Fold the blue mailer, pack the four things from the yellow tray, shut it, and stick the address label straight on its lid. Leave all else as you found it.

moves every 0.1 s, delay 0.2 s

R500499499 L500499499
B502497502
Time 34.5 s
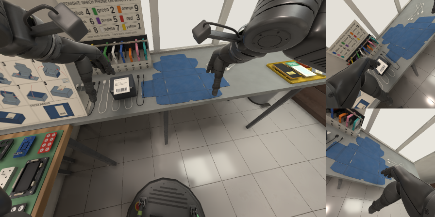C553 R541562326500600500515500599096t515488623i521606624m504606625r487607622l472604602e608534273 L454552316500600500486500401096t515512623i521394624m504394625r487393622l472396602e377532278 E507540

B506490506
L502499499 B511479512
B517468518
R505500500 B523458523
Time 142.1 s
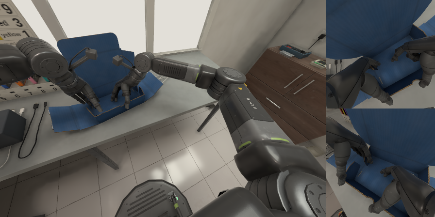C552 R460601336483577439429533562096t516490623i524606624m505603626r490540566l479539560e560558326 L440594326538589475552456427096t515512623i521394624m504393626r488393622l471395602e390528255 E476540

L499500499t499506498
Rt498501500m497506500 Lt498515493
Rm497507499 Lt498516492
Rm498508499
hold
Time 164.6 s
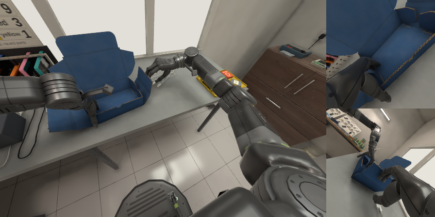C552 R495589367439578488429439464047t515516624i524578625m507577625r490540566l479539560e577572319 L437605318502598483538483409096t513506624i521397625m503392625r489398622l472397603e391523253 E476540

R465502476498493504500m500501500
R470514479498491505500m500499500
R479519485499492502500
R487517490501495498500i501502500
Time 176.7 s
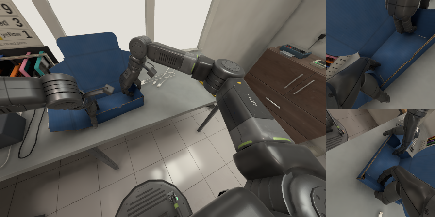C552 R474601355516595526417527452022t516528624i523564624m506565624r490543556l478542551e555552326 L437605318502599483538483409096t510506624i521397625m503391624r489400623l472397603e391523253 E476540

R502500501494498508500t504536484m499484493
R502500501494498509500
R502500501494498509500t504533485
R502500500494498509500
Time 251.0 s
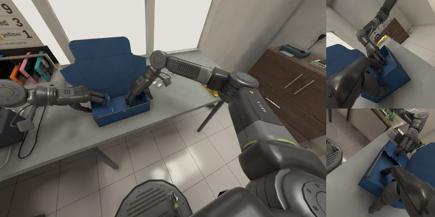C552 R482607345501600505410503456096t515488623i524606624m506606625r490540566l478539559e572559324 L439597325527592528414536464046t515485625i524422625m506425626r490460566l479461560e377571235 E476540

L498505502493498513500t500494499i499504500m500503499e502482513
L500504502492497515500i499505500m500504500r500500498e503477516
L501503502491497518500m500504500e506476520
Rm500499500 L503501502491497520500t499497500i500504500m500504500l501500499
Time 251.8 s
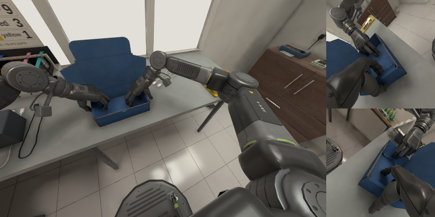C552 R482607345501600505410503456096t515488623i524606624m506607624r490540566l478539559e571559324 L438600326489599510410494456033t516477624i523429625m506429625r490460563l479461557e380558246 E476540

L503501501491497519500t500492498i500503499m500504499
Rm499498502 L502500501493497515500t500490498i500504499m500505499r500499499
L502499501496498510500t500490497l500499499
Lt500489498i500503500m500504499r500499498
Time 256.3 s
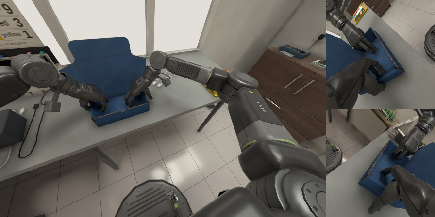C552 R482607345501600505410503456096t515488623i524606624m506608625r490540566l478539559e572559324 L436601325474597503413478455025t513472624i525432625m501433626r490457557l478459551e384552252 E476540

Rm500490502 Lt502497500i498501500m505501499r500503509l500502508
Lt502492499i498504500m505505498r500503507l501502506
Lt502485497i498508499m504509497r500501503l500501503
Lt502481494i499509498m501511496r500500497l501499498
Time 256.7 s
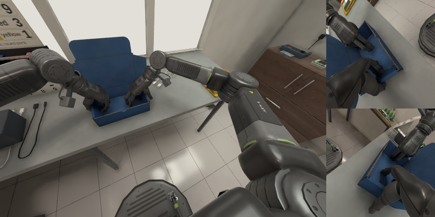C552 R482607345501600505410503456096t515488623i524606624m506606625r490540566l478539559e572559323 L437601325462592497418465455025t514472624i525432625m502432626r490458558l478459553e388549257 E476540

Rm500492502 Lt504472489i498513496m500515494
Rt501501500 Lt505464483i498517494m500520491r500500497l501499498
Li498518494r500499497l500500498
Lt505464483m500520491l500500498
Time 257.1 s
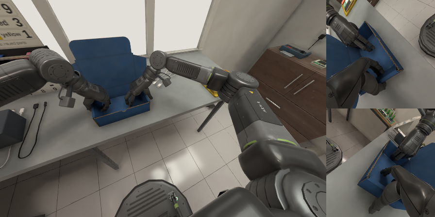C552 R482607345501600505410503456096t515487623i524606624m506605625r490540566l478539559e572559323 L437601325463593497418465455023t514470624i524434625m505432625r490460561l479460555e388549257 E476540

Rm499493502 L501499500500500499500i498514495r500499498l500500498
L501498500502501496500i498510496m499513494l500499498
Rm499494502 L501498499504502492500t505468484i498509497m499512496r499499498
Rt500503501 L501498499505502491500t505468484i498510497
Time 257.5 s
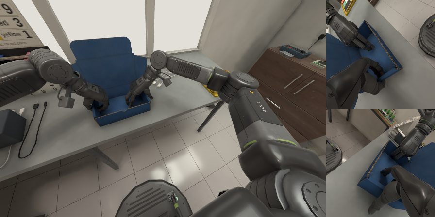C552 R482607345501600505410503456096t515486622i524606624m507605625r490540566l478539559e572559323 L436601325463593497418465455006t515464622i523443623m506442622r490459558l479460553e388549256 E476540

L500498499505502490500t505468484i498511496m499513495r499499499
Rt500504501m499495502 L500498499505502490500
Rt500503500 L499498499505501490500i498512495m499513493
Rt499501499 L499498499505501490500
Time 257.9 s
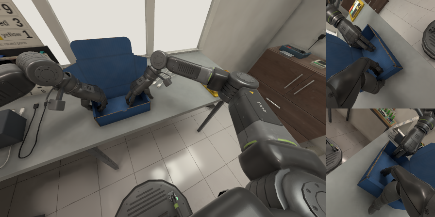C552 R482607345500600504410502456096t516487622i524606624m506605626r490540566l478539559e572560323 L436601325473596502414476455005t515462622i523443624m506442623r490458556l478459551e384552252 E476540

Rt499499499m499495501 L499498499505502489500
Rt499498499m499495501 L498498498506502489500
Rt499498500 L498498498506502489500
L498498498506501489500e493509485
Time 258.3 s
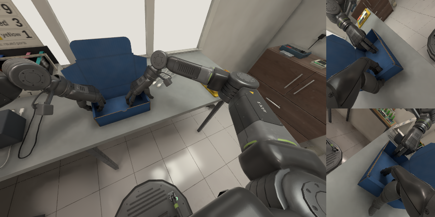C552 R483607345500600504410502456096t515485620i524606624m506606626r490540566l478539559e572560323 L435601325485599508411490456004t515461622i523442624m506442624r490458556l478459551e380556246 E476540

Rm499496501 L498498498506502489500t505472485i498514494m499516491
Rt500501500m499497501 L497498498506502489500
Rm499498501 L497497498506502489500
Rt501502500 L497497498506501488500
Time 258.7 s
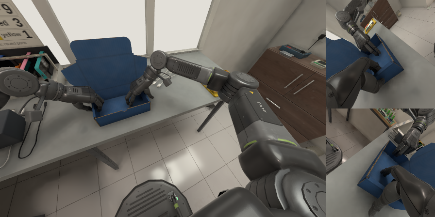C552 R482607345500600504410502456096t514483620i524606624m506604626r490540566l478539559e572559323 L435601324500599515410506457004t515459621i523441624m506441624r490458556l478459551e378560241 E476540

Rm499498501 L497497498505501490500t505474487
Rt501502501 L498497499
hold
Rm499497501
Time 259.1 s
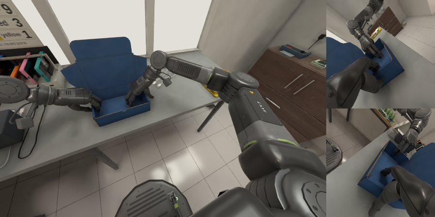C552 R482607345500600504410502456096t514482619i524606624m506606625r490540566l478539559e572559323 L434601324514597522411522460003t514458621i523440625m505440625r490458556l478459551e376566235 E476540

hold
L501498499501500499500t505478489i498514494m500516491
L501499499502501496500t504482492i499511495m500514492
L500500499503501493500t504486494i499510496m500512493
L500501499505501491500t503488496i499508497m501511495
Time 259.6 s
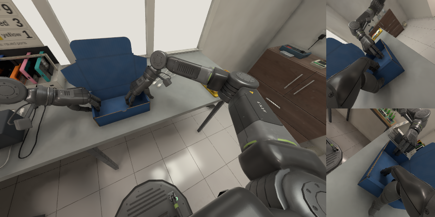C552 R482607345501600505410503456096t515483620i524606624m506606625r490540566l478539559e572559323 L434601324515596523411523461003t515458621i524440625m505440625r490458556l478459551e376566235 E476540

L501502500505501491500t503489496i498507497m501510495
L501505500504501493500t503490497m500509495
Rm499498501 L502508500t503491497
L503510500t502492498i499507498
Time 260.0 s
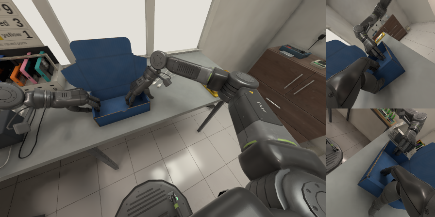C552 R482607345501600505410503456096t515483620i524606624m506606625r490540566l478539559e572559324 L434601324525593527413534463004t515459621i525440625m506440625r490458556l478459551e376570233 E476540

L504513501t503493498
L504514501t503494499
Rm500499501 L504514501i499506498m500508496
Rm500499502 Lt502489497i498506498m501507497
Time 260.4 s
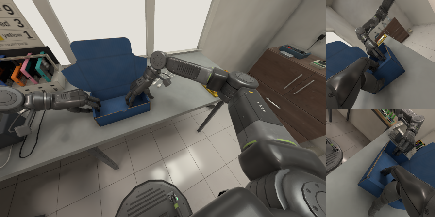C552 R482607345501600505410503456096t515483620i524606624m506606625r490540566l478539559e572560324 L434602325528591529414538465005t515459621i524440625m505440625r490458556l478459551e376573232 E476540

Li498506498r500499500
hold
Rm500500501
hold
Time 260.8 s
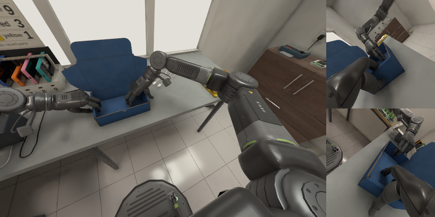C552 R482607346501600505410503456096t515483620i524606624m506605626r490540566l478539559e571560324 L434603325528591530415538465005t515460622i524440624m506440624r490457556l478459551e376573233 E476540

Lt499509500i500501500m500501500l501500500
Rm501501500 Li500501500
Lt500509500i500501500
Lt499509501
Lt500501501i500499500m500499500r500500501
Lt500497500
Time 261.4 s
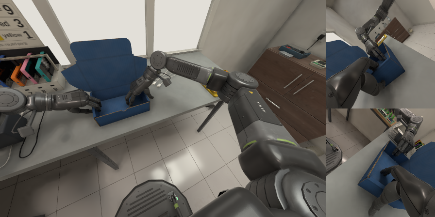C552 R482607346501600505410503456096t515483620i524606624m506606625r490540566l478539559e571560324 L435603326529591531415539465012t514468622i524441625m506440624r490457555l479459551e376574232 E476540

hold
L502512499496501501500
Lt500498500m500501500
hold
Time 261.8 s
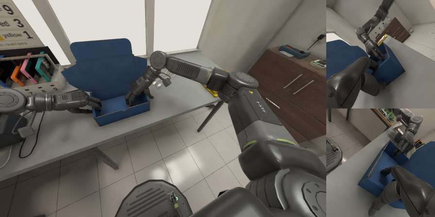C552 R482607346501600505410503457096t515483620i524606624m506606625r490540566l478539559e571560324 L435603326529591531415539465013t514467622i524440625m506439625r490457555l479459551e376574232 E476540

Rm500501501
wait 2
R503498500t500505503i500494501m500495500 Lt501506503i500494501m500493501r500502512l501502508
R504491502500500498500t500506503i500489501m500489500 Lm500492501r500502514
R506484505499500503500i500488501m500488500 Lt501505502r500501514
R507481506498500510500i500488500m500489500 L503511499m500499500r500500508l500500502
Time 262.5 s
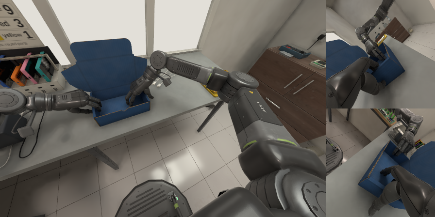C552 R483607345502600505410504456096t515486622i524602625m506605625r490540566l478539559e572559324 L435603325528591531415539465017t514469624i524437625m506437625r490459560l479460555e376573232 E476540

R509486506497499516500t500499500i500488500m500488500 L503509498l500500501
R509491507496499520500i500489500m500488500 L503507499496501502500
R509494508496499522500i500489500m500488500 L503505499496501503500i500502499m500502499r499499503
R509496508496499521500i500488500m500488500e518517491 L503503499496501503500i500503499m500503499
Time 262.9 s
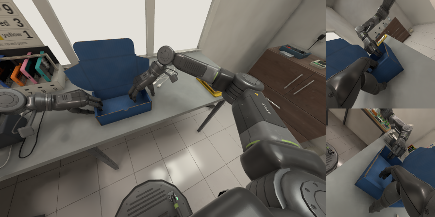C552 R485601347488599502411490456084t515489623i524586625m506588625r490540566l478539559e576560323 L435603325529591531415539465025t515472625i524432626m506432626r490461569l479461559e376573232 E476540

R506498505497499515500i500488500m500488500 L502502499497501503500
R503500502498499508500i500493500m500488500 L502500499497501502500r500499501
Rt501521503i499494499m500495498r500500499l501501499 Lm500504499e500494505
R500502498t500506501i500498500m500498500r501500500l501500500 Li500503500r500499500
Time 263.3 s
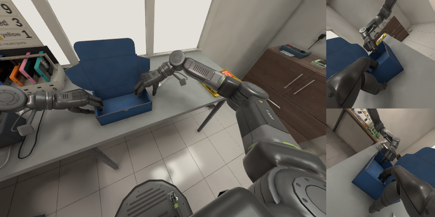C552 R486600349465594498416468456069t515488623i524572626m506573626r490540566l478539559e583566318 L435602325526592528414536464025t515472625i524433625m506432626r490461570l479461560e376572232 E476540

R501502499500500501500t500508500i500497500m500498500r500500501 Lr500499500
R501502499499500501500t500505499r500500501l500500501 Lr500499499
Rt500509499 Li499503499m500504498r500499499
R500501499499499501500t500511500 Lr500499498
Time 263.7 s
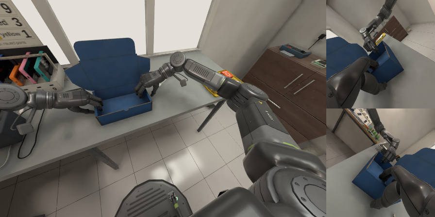C552 R487600349464593497417466455054t515499625i523568625m506568625r490540566l479539559e584567318 L435602325526593527413535464024t515472625i524434626m506433626r490460569l479461560e376570233 E476540

R500502499t500512500 Lr500500498
R500502499t500514500r500500499 Lr500500498
R500504499t500514500
R499506499t500507499i500497499m500497499
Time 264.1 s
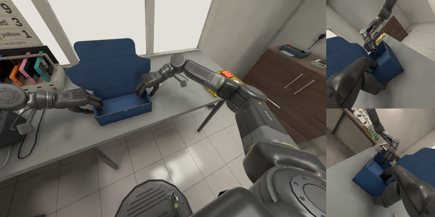C552 R487601349462593496418465455039t515513625i523567625m506567625r490540567l479539560e584568318 L435602325526593527413534464023t515472625i523435625m507434625r490459567l479461560e376570233 E476540

R499508499t501520495i499490497m500490496r500500498l500500498 Li500501500
R499511499t503531489i498484495m499485494r500500497
R500513498t502527491i498485496m499486495r500500497l501500497 Li500500499m499502500r500501499
R498514497499500500500t502520494i499492499m500492499r500501498 Li500499500
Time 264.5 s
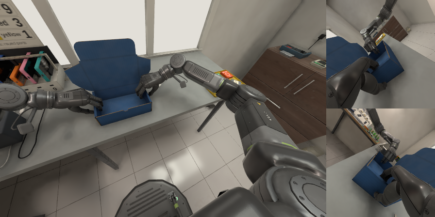C552 R486602349462592497418465455021t515525623i523561623m506561623r490541563l479539559e583569318 L435602325525593527413534464022t515472625i523435625m507435625r490459566l479461560e376570233 E476540

R498514497t499496502i502516504m501514505r500499503l500500502 Lm499500500r500501500
Ri503520504m501519506r500498504l500500502
Rt498495502i502517503r500497505
Ri501504501m500505501l500500501 Lm501500500r499500501
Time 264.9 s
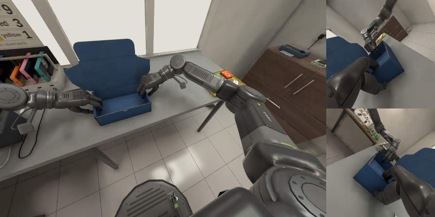C552 R486602350461592498418465455017t516528624i523559624m506559623r490543562l479539558e583570318 L435602325525593527413534464022t515472625i523434625m506435625r490460565l479461560e376571234 E476540

Ri500498500m500499500r500498506 Lm501500500
Rt500501500r500498506
Rt501502500r500498507
R499514497r500498507 Lm500499500
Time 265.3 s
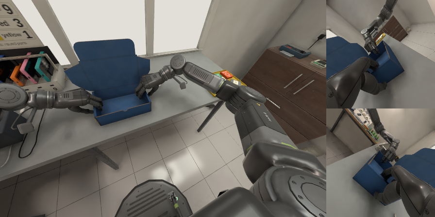C552 R486602350460592498418464455029t514524625i524568626m506568626r490541562l478539559e583570318 L435602326525593527413534464023t515472625i523434625m506435625r490460566l479461560e376571234 E476540

R498516497r500498508
R498517498t500502499r500499509 Lr500500501
R497518498r500499510
R497519498t500503499 Lr501500500
Rr500499511 Lr501500500
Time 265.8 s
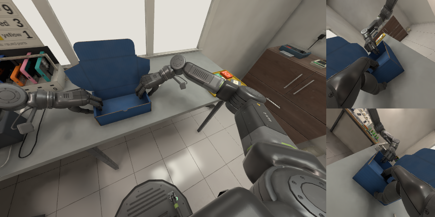C552 R486602350460592499418464455028t515525625i524568626m506568626r490540563l478539559e583570318 L435602326525593527413534464023t515472625i523434625m506434625r489460566l479461560e376571234 E476540

R498519498r500500511
hold
Rt500503500
hold
Rr500501511
Rt500503499 Lr499499500
Rr500502511
